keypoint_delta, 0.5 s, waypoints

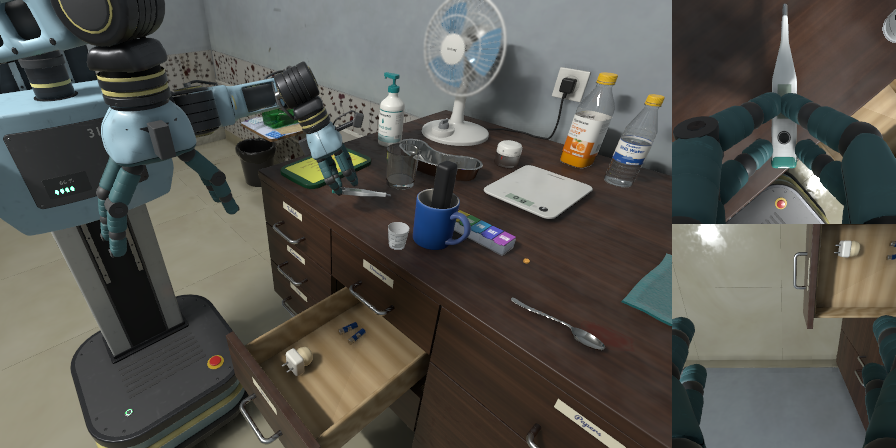R -193 244 381, 0 100 0, 77 0 63, 112, tips 19 -66 131, 19 66 131, -19 66 131, -19 -66 131. L 19 388 736, 42 90 -5, -2 -5 -100, 0, tips 18 4 131, 19 -8 131, -19 -16 131, -19 16 131. Camera 1222, 0 56 83, 100 0 0

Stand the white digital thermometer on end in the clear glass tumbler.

R500500500500500500500500500 L566432554489496461476509466t500498498i500504498m500505499r500495499
